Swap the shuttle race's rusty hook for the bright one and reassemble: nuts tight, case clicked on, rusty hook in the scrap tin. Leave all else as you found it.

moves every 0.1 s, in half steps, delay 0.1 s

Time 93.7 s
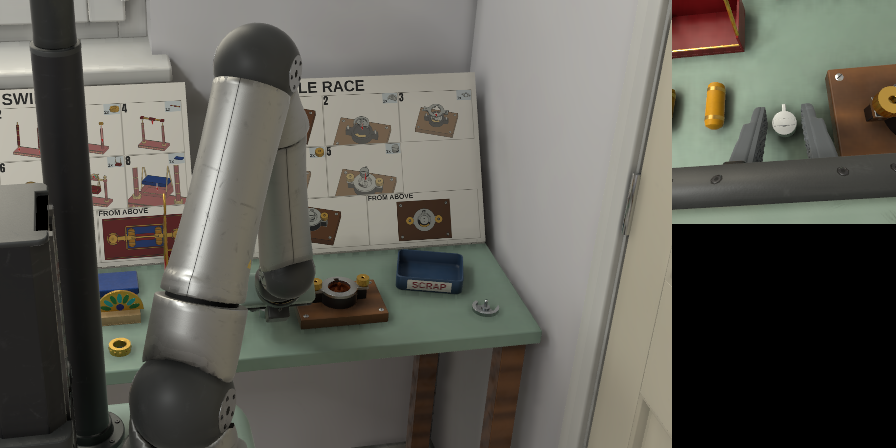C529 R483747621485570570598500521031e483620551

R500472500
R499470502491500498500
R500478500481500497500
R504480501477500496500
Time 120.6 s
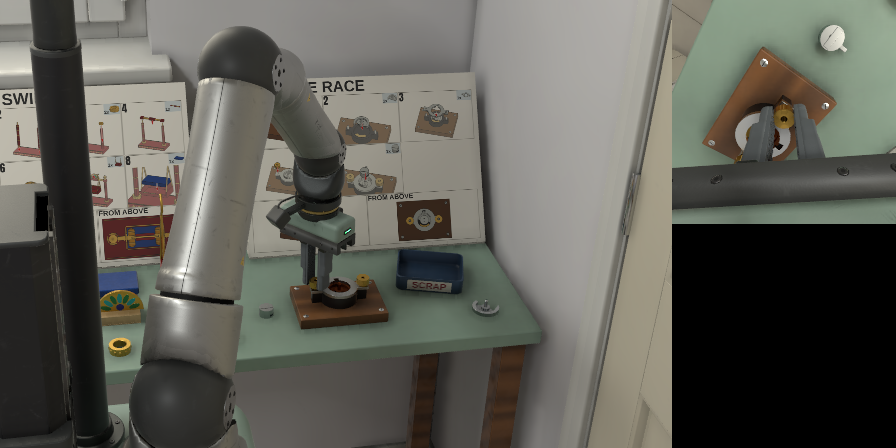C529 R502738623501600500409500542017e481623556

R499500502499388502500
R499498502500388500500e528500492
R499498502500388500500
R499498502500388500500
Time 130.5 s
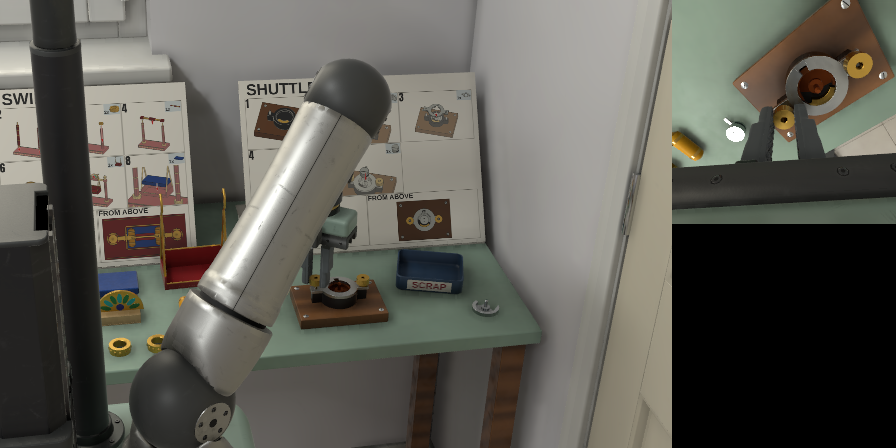C529 R502738624500600499593500464018e509629549

R498474499500512500500
R497470495500540500500
R494478492500568500500
R487486487500586500500
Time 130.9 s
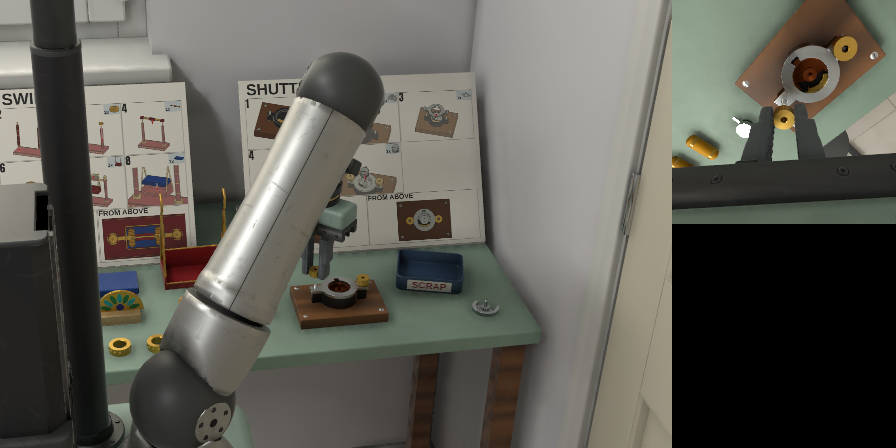C529 R501732623499600500579500439018e505625547

R483492480500592500500
R481498473500596500500
R479502472500600500500
R477506471498604499500e450478495
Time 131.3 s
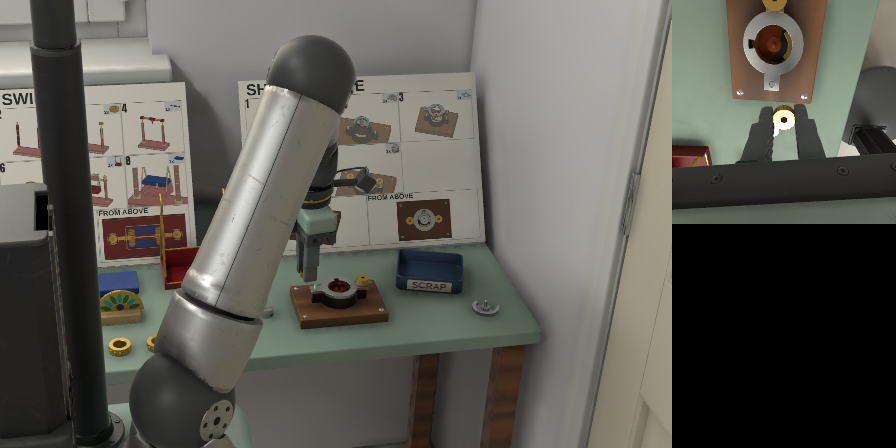C529 R497732617499600500517501402018e496619544

R476510470498606499500
R476514472500606500500
R479520472500608500500
R481526476500606500500
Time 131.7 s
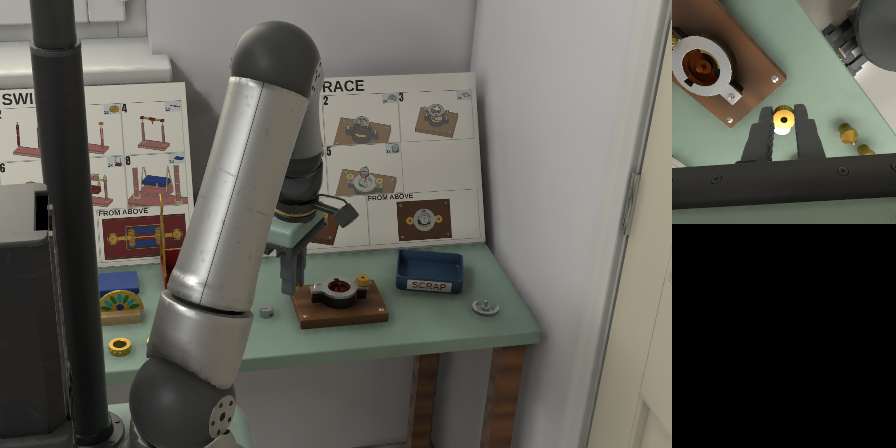C529 R492735611500600500440500420018e486616544

R484528482500604500500
R490528487500604500500
R492528491500600500500
R495528493500596500500
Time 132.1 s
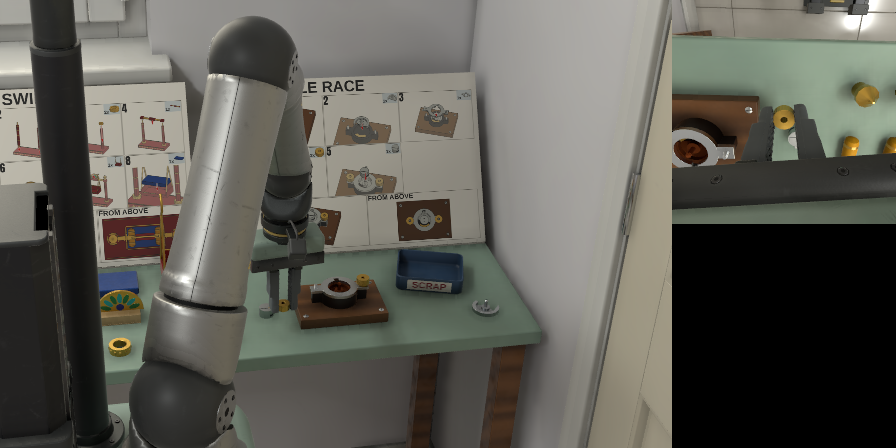C529 R489741608500600500401500487018e481616546

R498526496500590500500
R498524499500576500500
R500524500500556500500
R500524500500532500500
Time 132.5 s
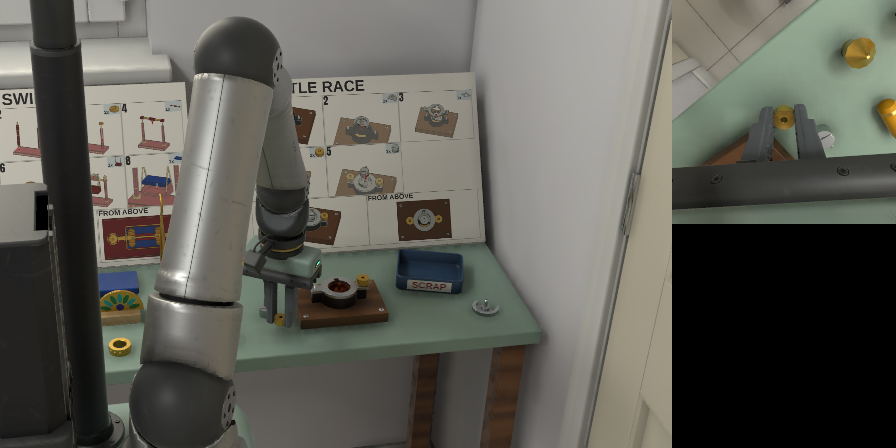C529 R489747607500600500410500543018e477618551

R500520500e493510515
R500510500
hold
hold
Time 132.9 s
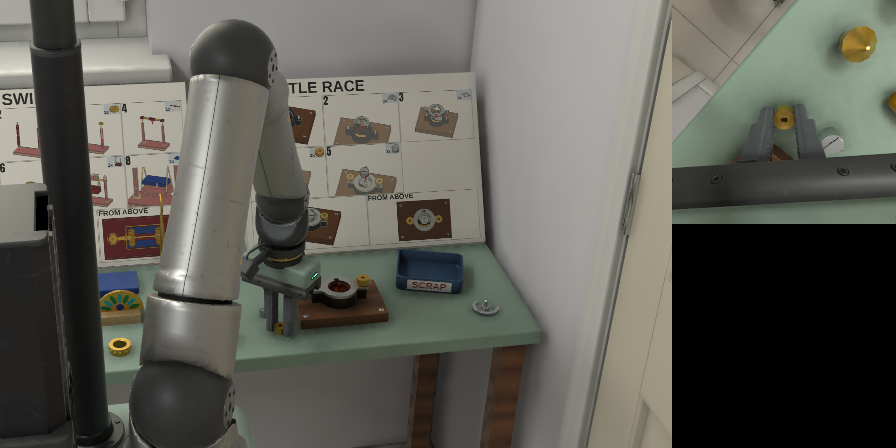C529 R489750607500600500412500547018e476620553

R500500500500500500510
hold
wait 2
R500498500
R500486500
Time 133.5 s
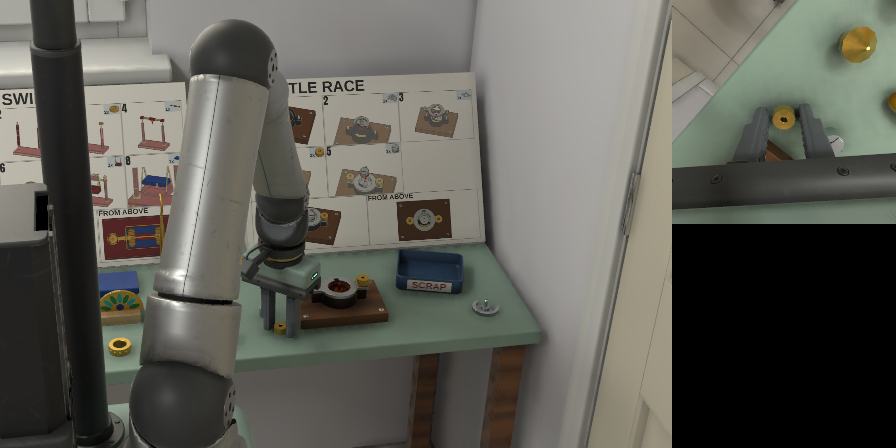C529 R489750607500600500412500547028e476620553

R502470501500506500500
R504462501500534500500
R506460502500566500500
R511458509500584500500
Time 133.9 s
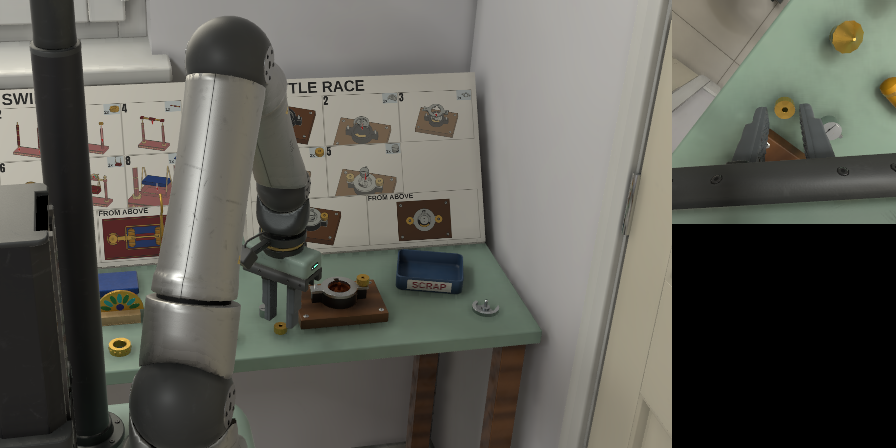C529 R490743608500600500422500562028e473616548

R521456515500592500500
R535462521500596500500
R544472526500598500500
R550484531500602500500
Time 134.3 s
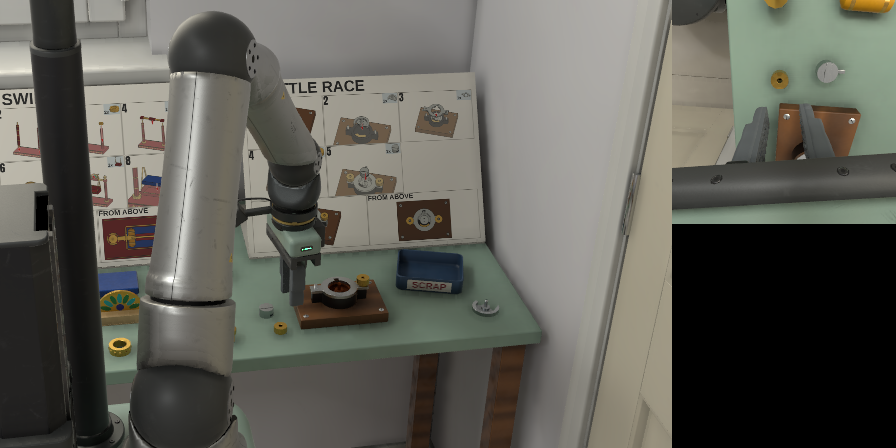C529 R496734611500600500481500598028e470616548

R553490534500604500500
R554496535500606500500e491528542
R553500534500606500500
R548500533500606500500
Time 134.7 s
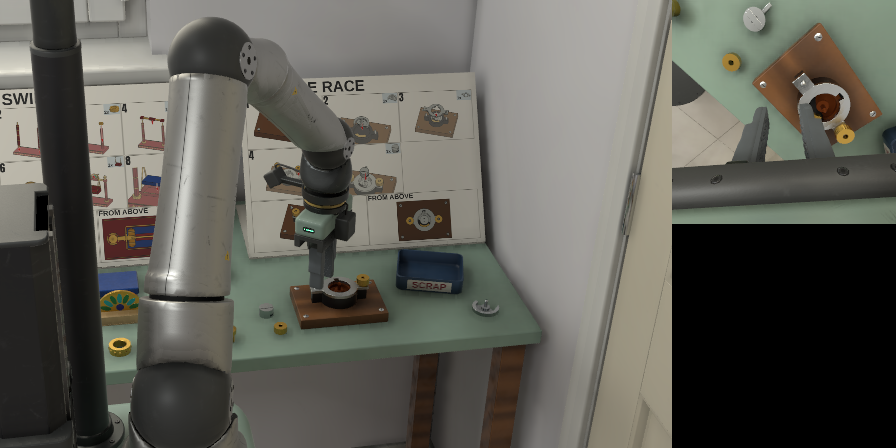C529 R507732619500600499558501581028e469622557

R547500528501606498500
R539502525500602497500
R535502521500600500500
R527502517500598500500
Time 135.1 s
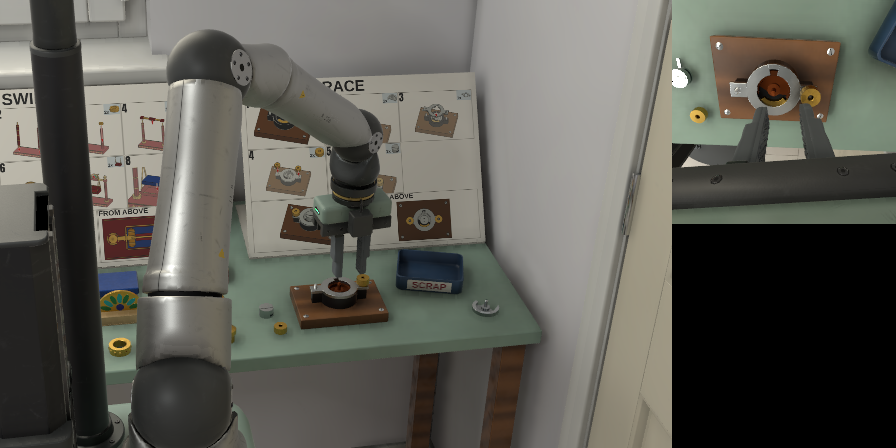C529 R517732625500600499599500515028e467629565

R521502512500594500500
R511506509501588498500
R507508504501578498500
R502506501500546500500
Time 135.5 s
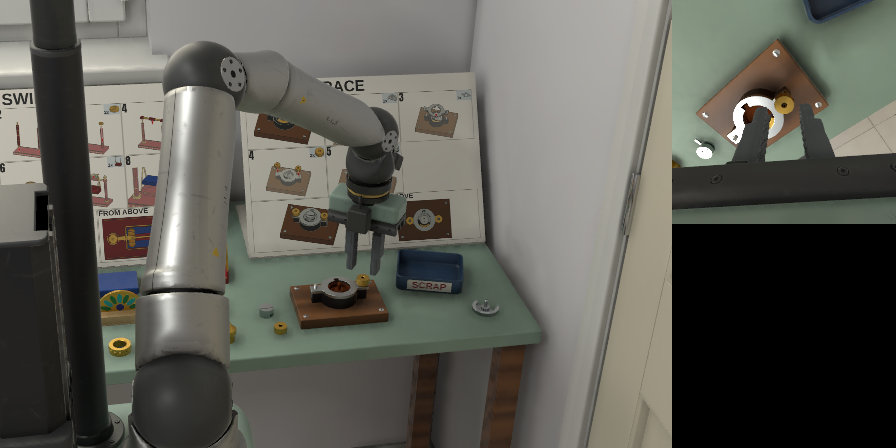C529 R521733627500600500585500448028e464634570

R502502501500516500500
hold
hold
R500512500e495510509
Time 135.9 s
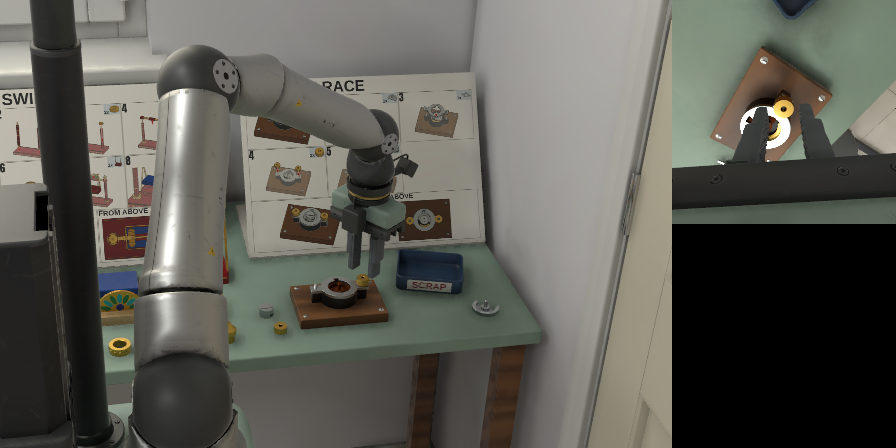C529 R521734627500600500577500437028e464634570

R500524500
R499526502
R500520500
R500512500
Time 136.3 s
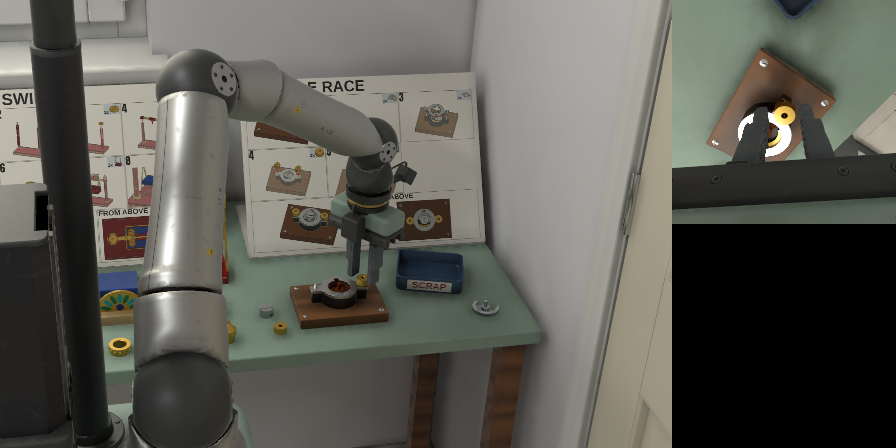C529 R521738628500600500578500437028e463637572

hold
hold
R500500500500500500472
hold
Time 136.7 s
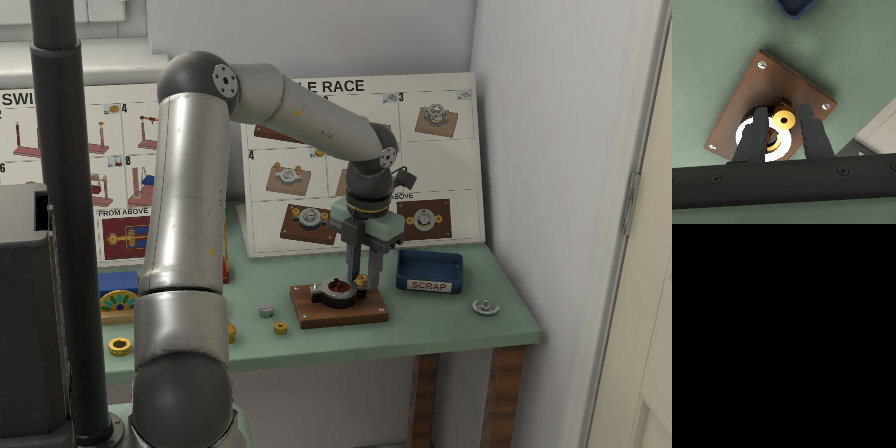C529 R521739628500600500578500437025e463637573

hold
hold
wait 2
R500500500500452500500
R500500500500404500500
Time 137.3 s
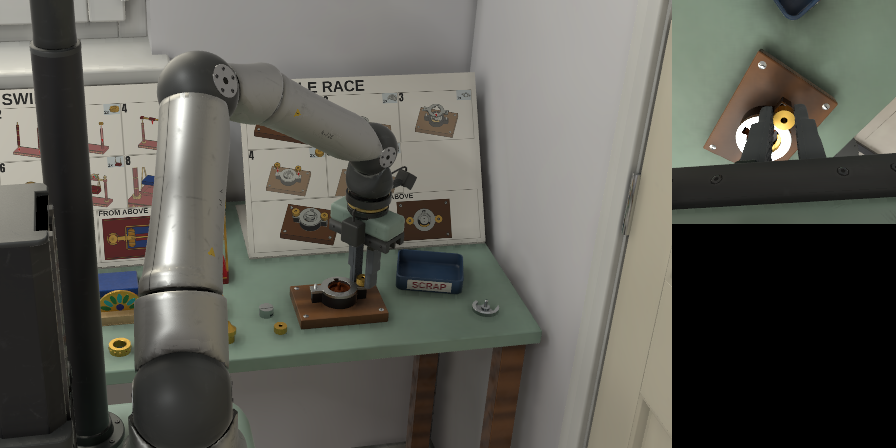C529 R521739628500600500586500449018e465636572

R500500500500388500500
R500500500500388500500
R500500500500388500500
R500500500500388500500
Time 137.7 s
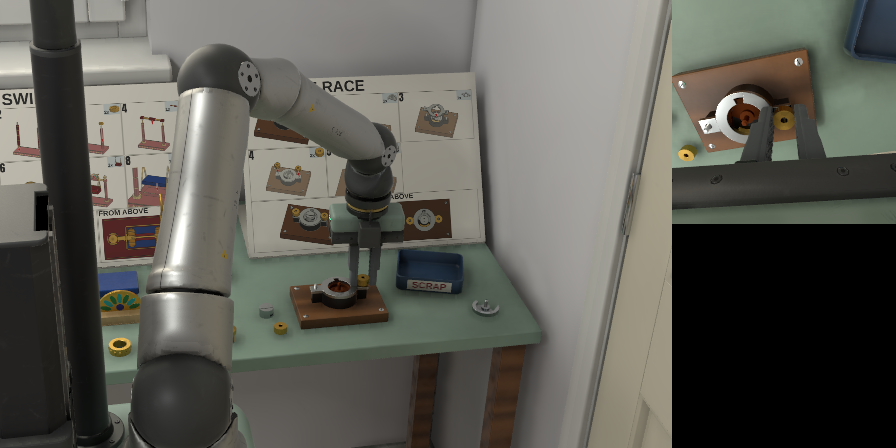C529 R521739628500600500595500532018e472632568

R500500500500386500500
R500500500499388502500
R501500498499388502500
R500500500500388500500
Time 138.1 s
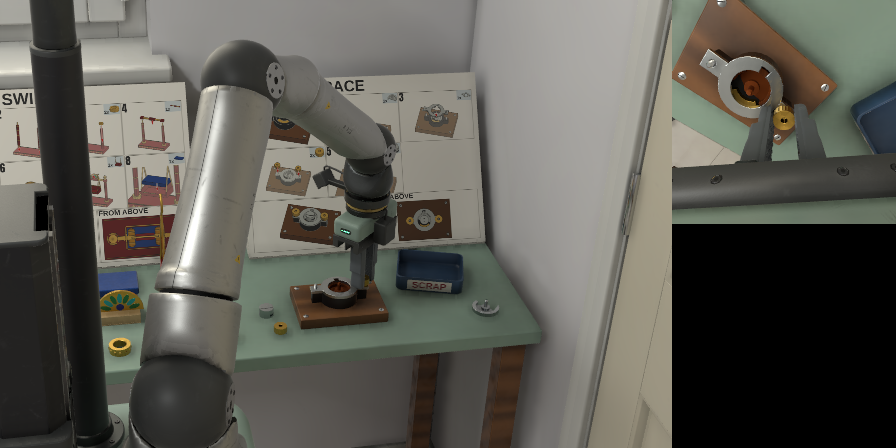C529 R521739627501600500537500593018e479630565

R500500500500388500500
R502500501499386502500e527496489
R502498501499386502500
R502498501500388500500
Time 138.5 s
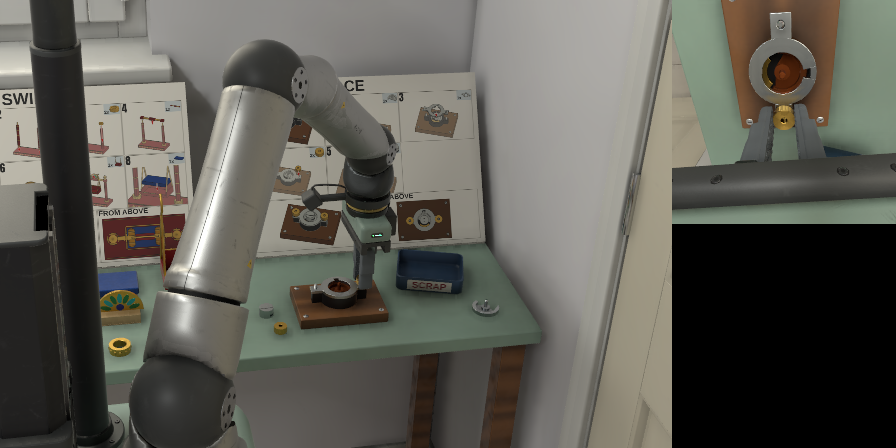C529 R521739627500600500454500589018e486629562

R502498501500388500500
R502498501500388500500
R502498501500388500500
R502498501500388500500
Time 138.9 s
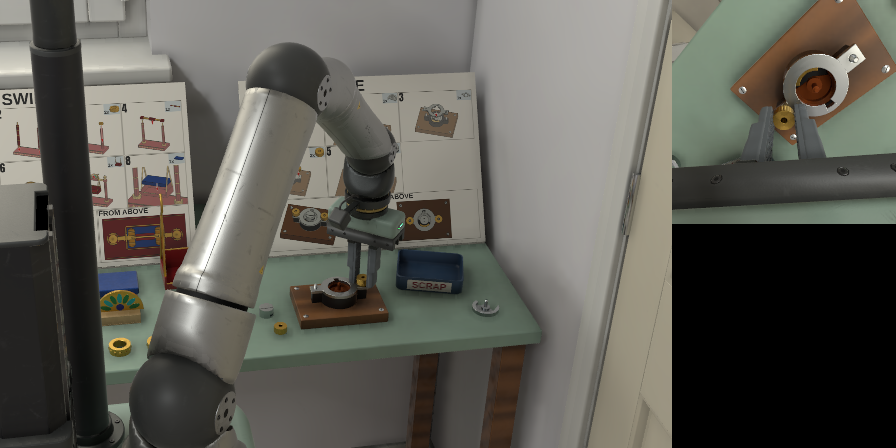C529 R521739627500600500403500523018e493628558

R500498503500388500500
R500498503502388501500
R500498503502386501500
R499498502500386500500
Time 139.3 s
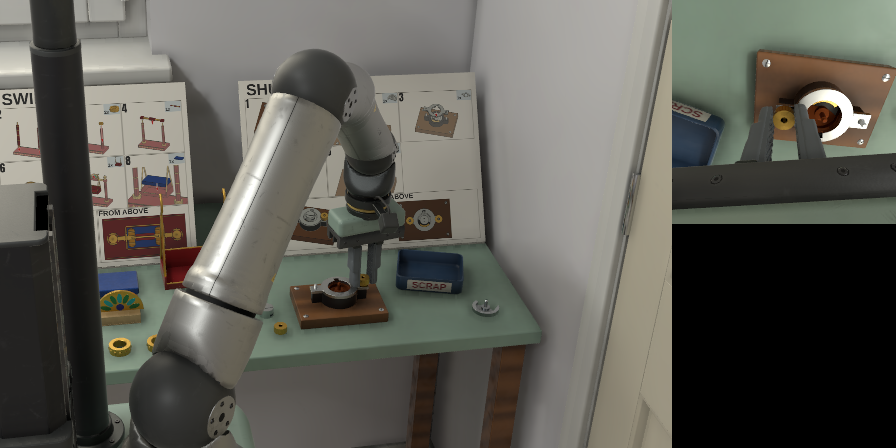C529 R521739627500600500420500441018e501629555

R499498502500388500500
R499498502500388500500
R499498502499388502500e529510490
R499498502499388502500
